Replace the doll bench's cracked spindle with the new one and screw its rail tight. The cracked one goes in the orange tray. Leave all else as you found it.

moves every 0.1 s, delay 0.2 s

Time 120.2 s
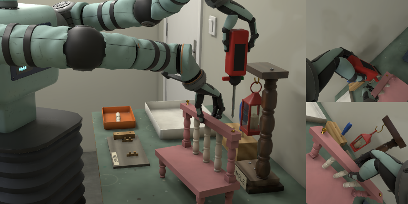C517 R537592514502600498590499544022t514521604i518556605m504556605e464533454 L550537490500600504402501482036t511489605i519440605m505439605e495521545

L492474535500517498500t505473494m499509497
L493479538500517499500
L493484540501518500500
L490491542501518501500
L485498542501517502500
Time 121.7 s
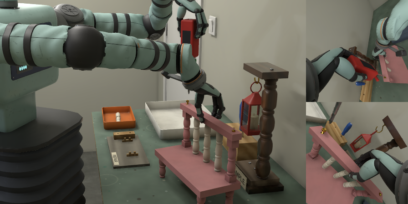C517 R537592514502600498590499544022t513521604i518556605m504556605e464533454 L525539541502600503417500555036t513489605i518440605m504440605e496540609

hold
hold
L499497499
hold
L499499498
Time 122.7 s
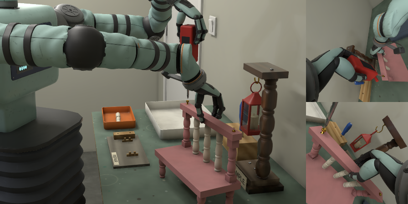C517 R537592514502600498590499544022t513521604i518556605m504556605e464533454 L525543541501600505417499555036t511489605i518440605m504439605e496542610

L499506500
L499506499
hold
L500506499
L500507499t504474494
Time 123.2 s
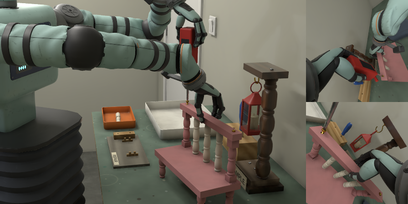C517 R537592514502600498590499544022t513522604i518556605m504556605e464534454 L525544541502600504416499555036t510489605i518440605m504439605e496545610

Rt503529489i499481493m500489496
L500507500
L500508500
hold
L500508499
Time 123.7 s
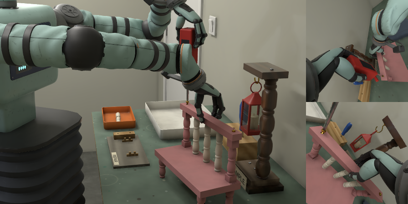C517 R537592514502600498590499544022t513522604i518556605m503556605e464534454 L525545541502600504416499555036t511489604i518440605m504440604e496546610

hold
L500508500
L499508500
L499508499
L500508499
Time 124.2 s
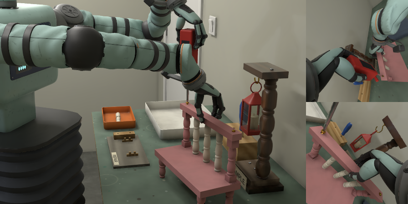C517 R537592514502600498590499544022t513522604i518556605m503556605e464534454 L525546541502600504416499555036t511489604i518440605m504440604e495546610

L500508500
L500508500
hold
hold
hold
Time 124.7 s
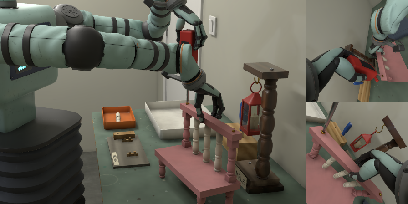C517 R537592514502600498590499544022t513522604i518556605m503556605e464534454 L525546541502600504416499555036t511489604i518440605m504440604e495547610

hold
hold
hold
L499505499t491473494m500504499
Lt483474494
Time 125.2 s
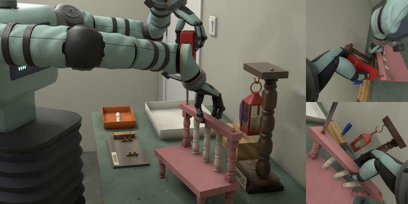C517 R537592514502600498590499544022t513521604i518556605m503556605e464534454 L525547541502600504416499554034t524488604i516439605m504443604e495547610

Lt481474494
hold
Lt480474493
hold
hold
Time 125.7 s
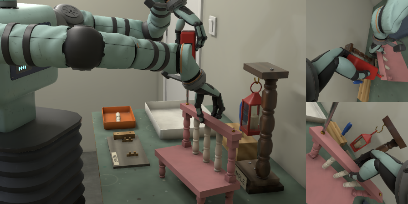C517 R537592514502600498590499544022t513521604i518556605m503556605e464534454 L525547541502600504415499553034t524487604i515438605m503443604e495547610

L499501498
L499497498501502500500
L499497499500495500500
L499497499500488500500
L499497499500485500500t484475493i503519495m501507498e502486500
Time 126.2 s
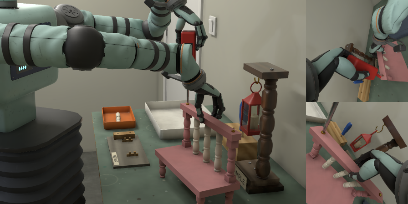C517 R537592514502600498590499544022t513521604i518556605m503555605e464534454 L525547541502600505414499551035t521487604i515438605m503442605e495546610

L498497498500484500500
L498497499500484500500
Rt502529489m501491497 L499497500500484500500t490475493i500517495
R498503499500500500500 L499496500500484500500
L499496499500484500500
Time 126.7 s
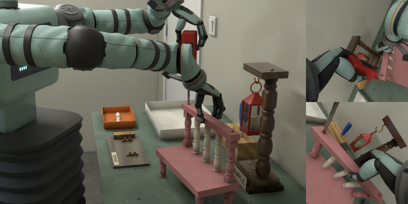C517 R537592514502600498590499544022t514521604i518556605m503555605e464533453 L525547541500600505402499521036t510488604i519439605m504439605e496535611

L499496499500483501500i499514496m500510497
L499494500500484501500t500476495
L499489500500490500500t503476495
L499486499t507477496i499513497
L499489499t509476496e498489500
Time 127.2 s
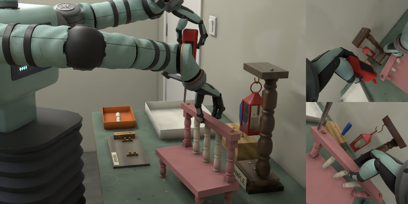C517 R537592514502600498590499544022t514521604i518556605m504555605e464533453 L525545541499600504401499490035t500487603i519441605m505438605e496522609

Lt510476496e499495500
hold
L499498499t509475495
hold
hold
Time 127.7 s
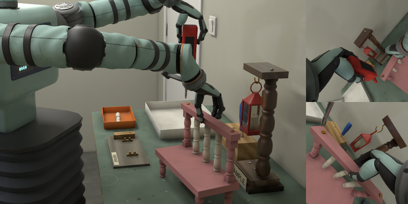C517 R537592514502600498590499544022t514521604i518556605m504555605e464533453 L525543541499600505401499489036t505488604i518440605m505438605e495518608

L499497498t507474495i499514496
L499497497
hold
hold
hold
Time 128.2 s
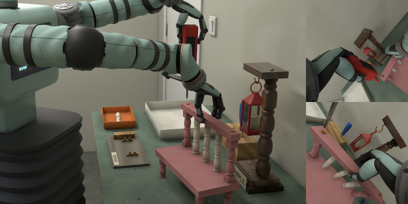C517 R537592514502600498590499544022t514521604i518556605m504555605e464533453 L525542541499600505401499489036t510488605i518440605m505439605e495518608

R498500499 L505491505
R498498499t500523493i499486495m500493498 L513487512500499501500
Rt500508498i500495498m500497499 L522497521501498501500
R498497500t500499500i500501500m500501500 L529510530501497500500
R498486500t500499500i500501500 L529518537e494530519
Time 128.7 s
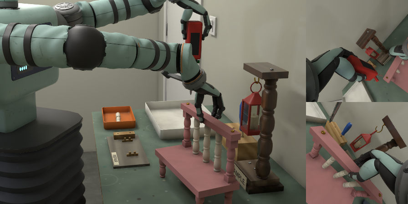C517 R537592514502600498590499544022t514521604i518556605m504556605e464533453 L530540544498600505401498488036t511488605i518440605m505439605e495517609

R499473500e500484500 L524522539501498500500t504474494i499515496e491532521
R498460499m500501500e499477500 L520524540
R497452499t500497500i500505501m500505500e498476500 L518524540500499499500
R497452499t499491500i500511501m500511500e497477501 L521526538500498499500
R497456499t499486500i500516501m500515500 L525527535
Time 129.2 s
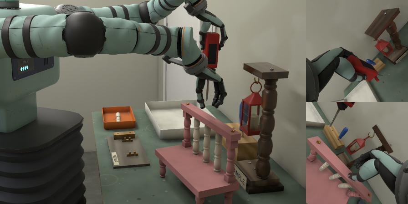C517 R537579514502600498590499544025t514519604i518557605m504557606e463526453 L545552565497600505401498484036t512488605i518439605m505439605e490531620

R499466498t499483500i500518500m500516500 L529527531501499498500
R499477499t500482500i500519500m500518500 L533526528
R498487499t500484499i500514499m500518500 L535526526500499498500
R498496499t500488498 L533525525
Ri499505498 L526522520
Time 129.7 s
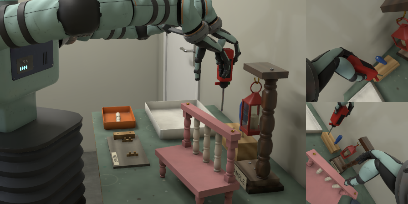C517 R537561514502600498590499544070t513498605i518582606m504580606e462516453 L561568584498600505402499482036t512488605i518439605m505439605e485543627

L519520514
R497498499i500502499 L510518507
Ri500501500 L503515502
L500508499
L499501499500499499500
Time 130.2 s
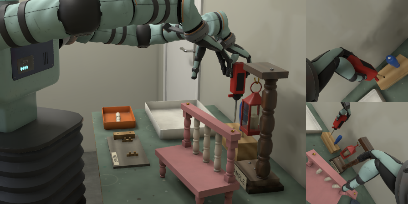C517 R537561514502600498590499544080t513490603i518589604m504589606e462516453 L573581593499600505402500482036t512488605i518439605m505439605e486550624

hold
hold
hold
hold
L497496499
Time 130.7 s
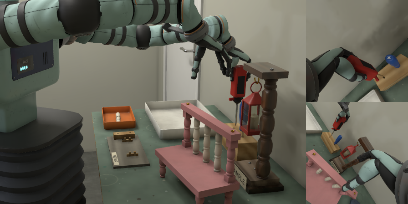C517 R537561514502600498590499544080t513490603i518589604m504589606e462516453 L573583593500600505402501481036t512488605i518439605m505439605e486551624

L497495499
hold
hold
hold
L497500501
L495503502499500500500
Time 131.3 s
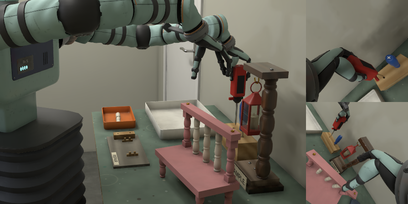C517 R537561514502600498590499544080t513490603i518589604m504589606e462516453 L573583593500600505402501481036t512488605i518439605m505439605e486551624

L495507502
L497511501
L498513499
L498512498
L498506499
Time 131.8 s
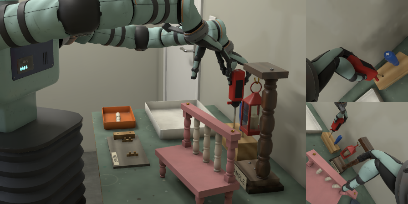C517 R537561514502600498590499544080t513490603i518589604m504589606e462516453 L572588594500600504402500481036t512488605i518439605m505439605e485553625

Lt501474494i500515496m499510496
hold
hold
L498498500
L498508500
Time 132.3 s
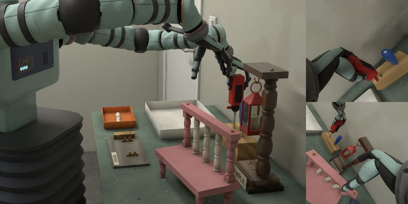C517 R537561514502600498590499544080t513490603i518589604m504589606e462516453 L572591594500600504402500481036t511488605i518439605m504439605e484555625

L499518499
L499520499
L498518500t501480496i500512497m500507497
L498509500t500493499i500504499m500503499
L498501499t500501500i500499500m500499500
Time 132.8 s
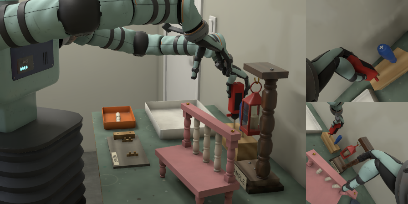C517 R537561514502600498590499544080t513490603i518589604m504589606e462516453 L572600594499600504402500481036t511488605i518439605m504439605e484558624

Lt500501500i500499500m500499500
Lt500501500i500498500m500498500
Lt500502500i500498500m500498500
Lt500504500i500493500m500494500
Lt501508500i500488500m500489500
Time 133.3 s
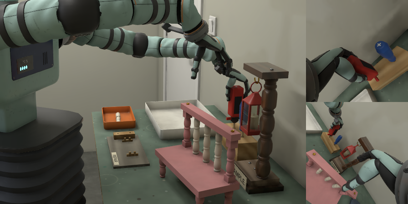C517 R537561514502600498590499544080t513490603i518589604m504589606e462516453 L572601594500600504402501481041t511491605i518437605m504437605e483559624

Lt501509500i500486500m500486500
Lt501506500
hold
hold
hold
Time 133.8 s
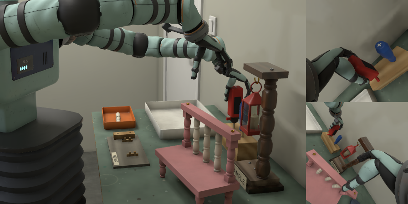C517 R537561514502600498590499544080t513490603i518589604m504589606e462516453 L572601594500600504402500481065t512500605i518422605m504423605e483559624

hold
L498486499
L498473498
L498463498
L496457499t500503500i500496500m500496500
L488459502t501508499i500494500m500491500
L480465505t501510499i500490499m500489500
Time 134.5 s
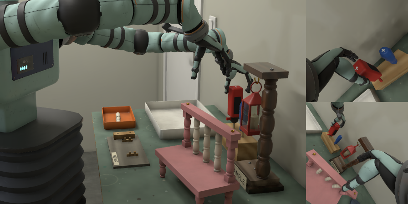C517 R537561514502600498590499544080t513490603i518589604m504589606e462516453 L572592594500600504402501481066t512500605i518422605m504422605e484555625

L480475506
L484485505
L491492502
hold
hold
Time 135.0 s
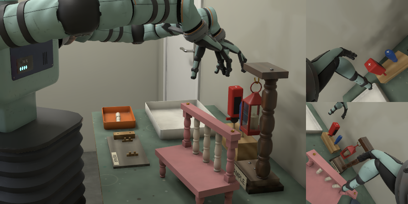C517 R537561514502600498590499544080t513490603i518589604m504589606e462516453 L564576596500600504402501481081t513510603i518411604m504411605e481547631

hold
hold
hold
hold
L498498500
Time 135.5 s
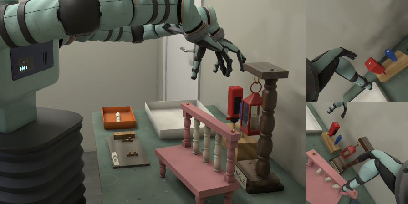C517 R537561514502600498590499544080t513490603i518589604m504589606e462516453 L564576596500600504402500481081t513511603i518411604m504410605e480547632

hold
hold
hold
hold
hold
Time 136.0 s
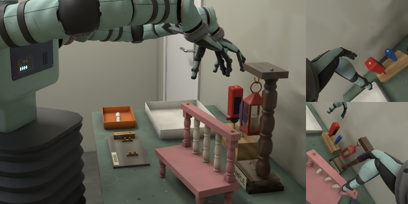C517 R537561514502600498590499544080t513490603i518589604m504589606e462516453 L564576597500600504402500481081t513511603i518411604m504410605e480547632

hold
hold
hold
hold
hold
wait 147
done
